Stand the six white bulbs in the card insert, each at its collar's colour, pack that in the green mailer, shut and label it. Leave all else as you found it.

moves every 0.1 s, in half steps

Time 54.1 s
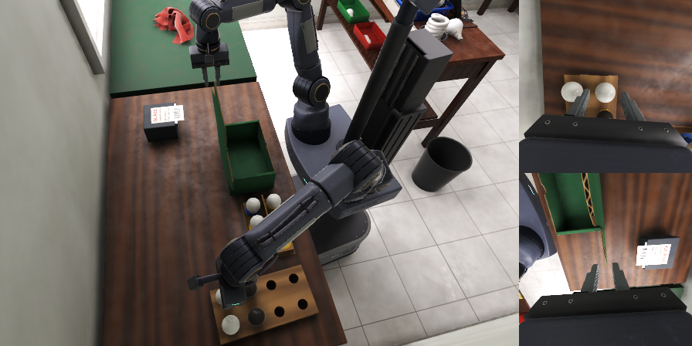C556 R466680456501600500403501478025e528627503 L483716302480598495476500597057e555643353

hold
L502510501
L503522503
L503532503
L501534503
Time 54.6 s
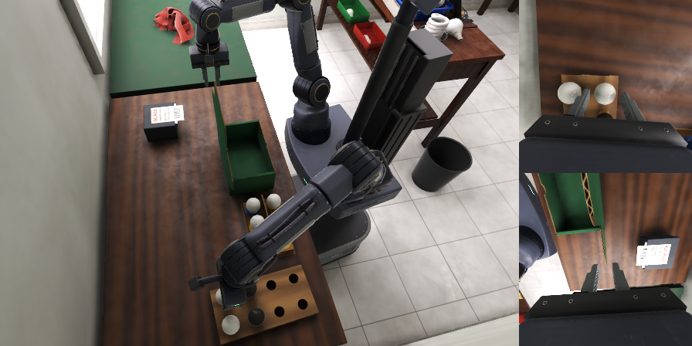C556 R466680456501600500403501478025e528627503 L483720302480598495476500597057e555643352

L502532501
L502522501
L502510501
L502502501
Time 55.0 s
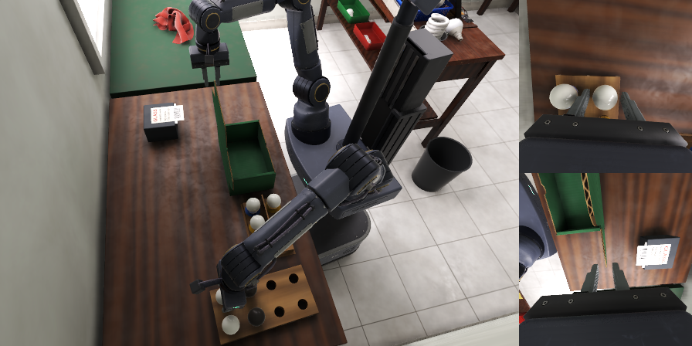C556 R466680456501600500403501478025e528627503 L483725302480598495476500597057e554644352

hold
L502498501500500500485
hold
hold
hold
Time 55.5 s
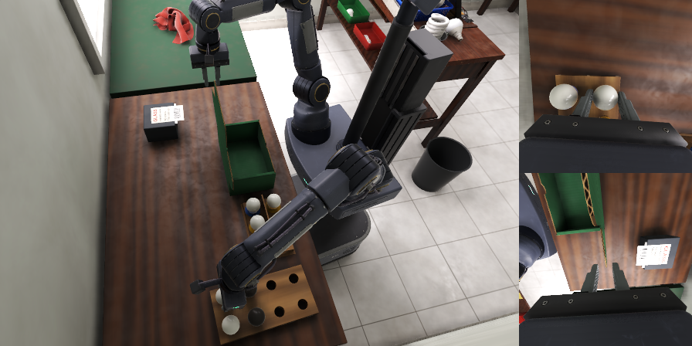C556 R466680456501600500403501478025e528627503 L483725302480598495476500597044e554644351

L502498501500500500497
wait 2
L502478501
L502454501
L502430501
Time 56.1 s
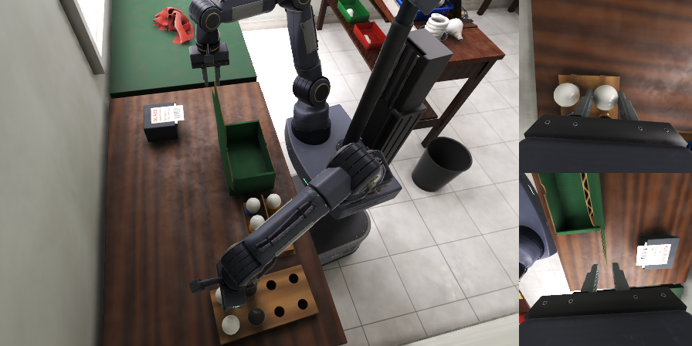C556 R466680456501600500403501478025e528627503 L483721302480598495476500597043e555643352

L504418506
L519410521
L541416543
L568444567
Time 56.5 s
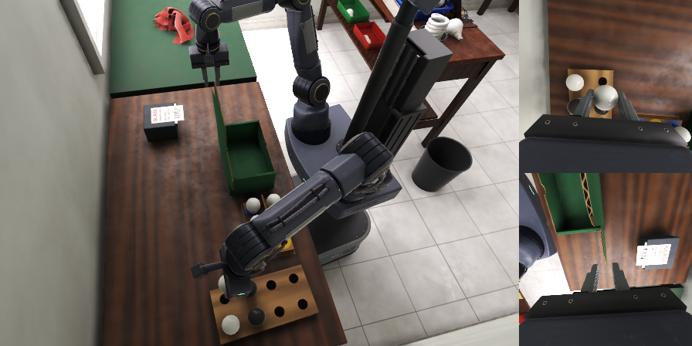C556 R466680456501600500403501478025e528627503 L487703306480598495476500597043e562637356

L584480585
L595498595
L593500595
L591498594
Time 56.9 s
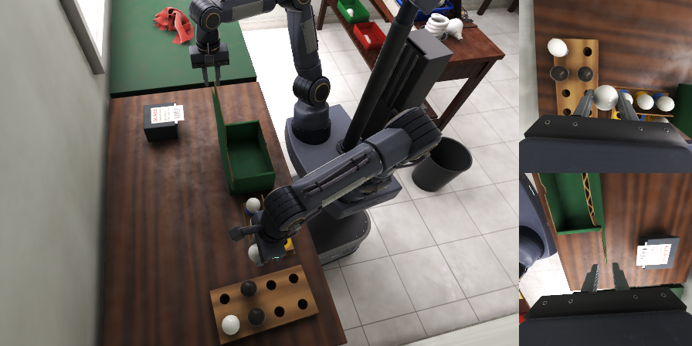C556 R466680456501600500403501478025e528627503 L506701325479598494476501597043e586627365

L588502591
L580512583
L564526565
L538546539
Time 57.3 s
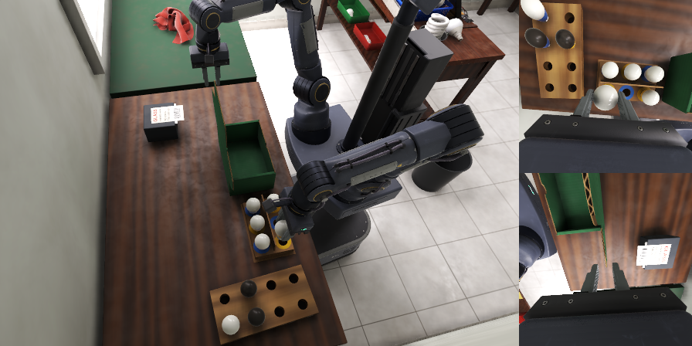C556 R466680456501600500403501478025e528628503 L522704342479598494476500597043e607627367

L518560518
L507556505
L504540502
L502520501
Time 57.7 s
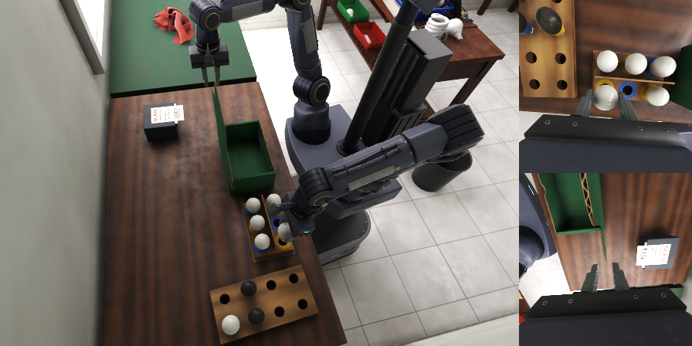C556 R466680456501600500403501478025e528628503 L524715344480598495476500597043e605627367

L502506501
hold
hold
L500510500
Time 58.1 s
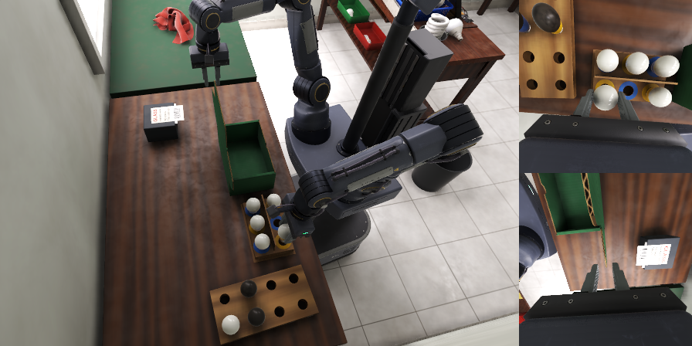C556 R466680456501600500403501478025e528628503 L524716344480598495476500597043e605627367

L500522500
L502530501
L502528501
L500524500
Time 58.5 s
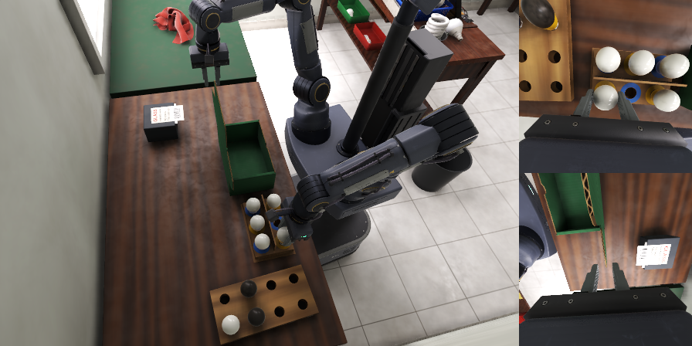C556 R466680456501600500403501478025e528628503 L524722344480598495476500597043e602627367

L502522501500500500507
hold
L502504501
hold
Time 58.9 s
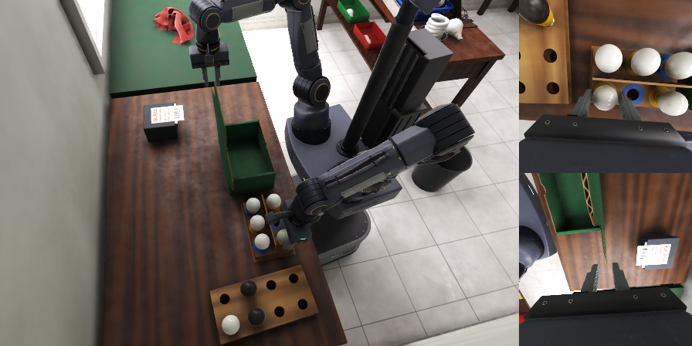C556 R466680456501600500403501478025e528628503 L524725344480598495476500597050e600626367

hold
hold
hold
L502494501
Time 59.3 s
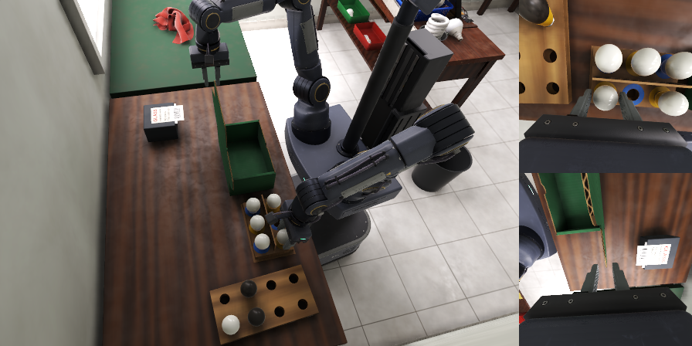C556 R466680456501600500403501478025e528628503 L524725344480598495476500597050e600626367

L502476501
L500452500
L494426489
L484414470500496500503
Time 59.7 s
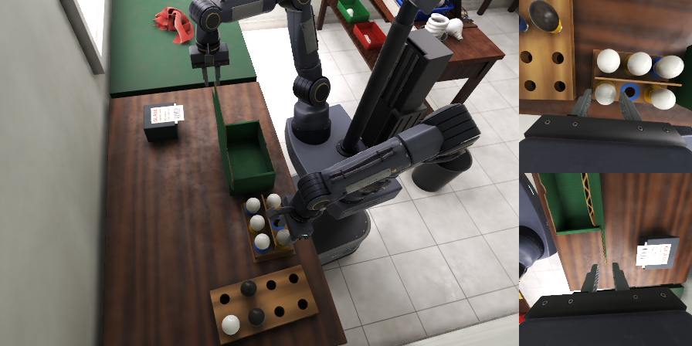C556 R466680456501600500403501478025e528628503 L524716343480598495476500597050e604627367

L462440435500492500500
L445478402500488500500
L435498384500484500500
L435502380500484500505
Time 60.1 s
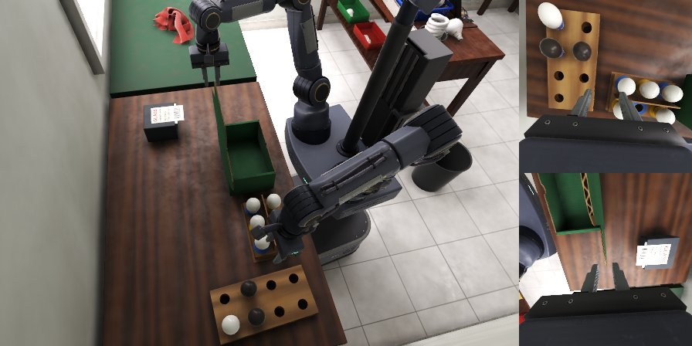C556 R466680456500600500403501478025e528628503 L513708325481598494468500595050e590627365

L436502383500484500500
L435502380497484501507e387540464
L435502384497484501500
L441504396499486502500
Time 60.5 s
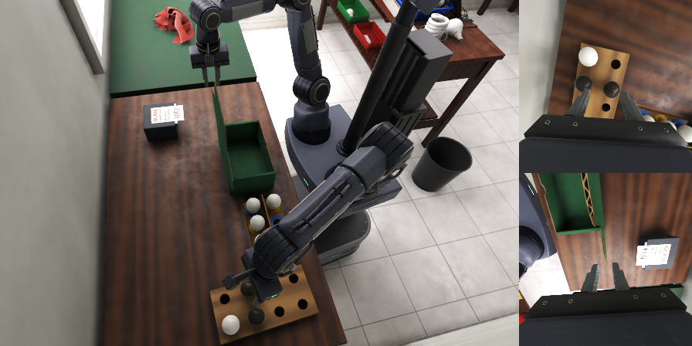C556 R466680456500600500403501478025e528628503 L499708300482598492458500591057e567635357

L454514418499488502500
L466526441
L478532469497496501500
L489532485
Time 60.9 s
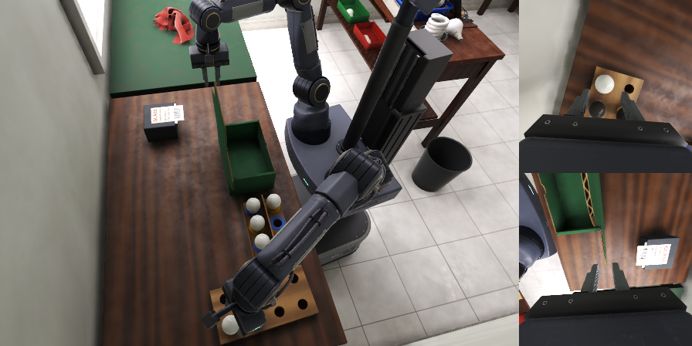C556 R466680456500600500403501478025e528628503 L491713286482598490452500588057e555646349

L495518496
L500508500
hold
hold
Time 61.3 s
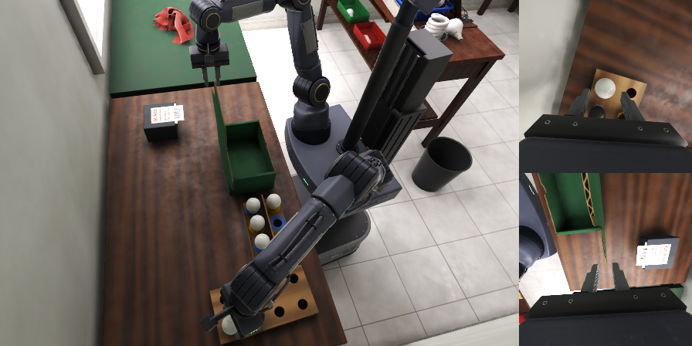C556 R466680456501600500403501478025e528628503 L490716286482598490452500588057e554647348

hold
L498510499
L496524498
L495534496
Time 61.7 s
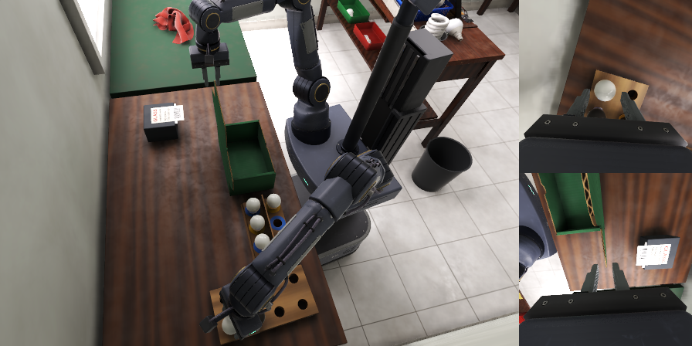C556 R466680456501600500403501478025e528628503 L490719285482598490452500588057e553647348

L495534496
L496530498
L498522499
L500510500
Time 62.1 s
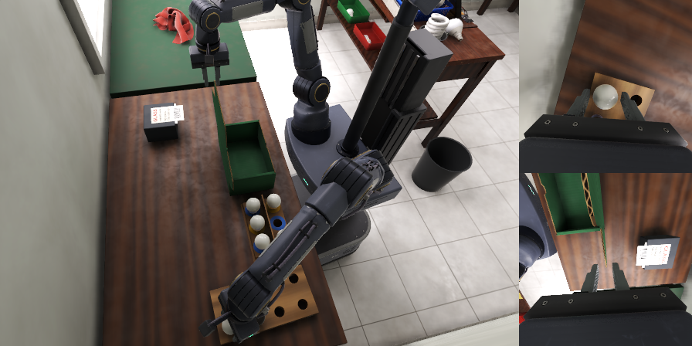C556 R466680456501600500403501478025e528628503 L489725285482598490452500588057e552650347

hold
hold
L502498501500500500485
hold
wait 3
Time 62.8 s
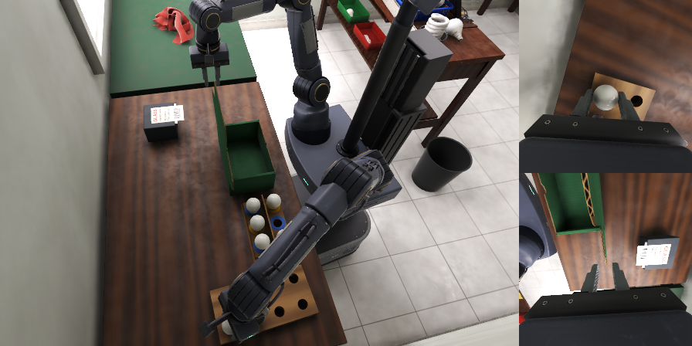C556 R466680456501600500403501478025e528628503 L489726284482598490452500588044e552650346

L501498503500500500497
hold
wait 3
L502478501
L502456501
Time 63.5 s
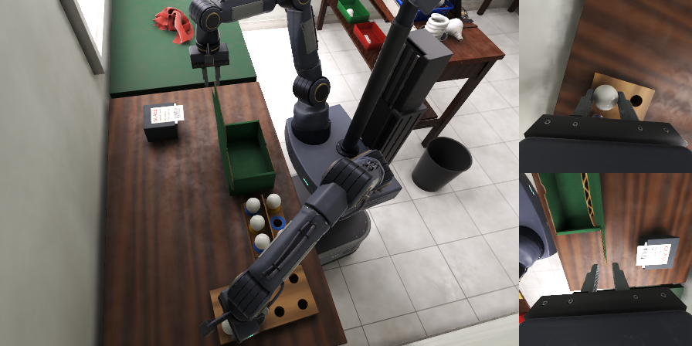C556 R466680456501600500403501478025e528628503 L489724285482598490452500588043e552650347

L505436504
L511424509
L522412524500502500500
L532408543500504500500
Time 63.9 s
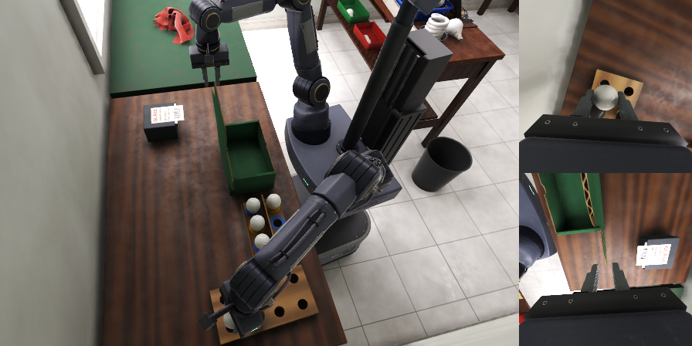C556 R466680456501600500403501478025e528628503 L491709287482598490453500588043e556645350

L540440575500506500500
L545474601500510500500
L547494617500512500500
L547498617503512499500
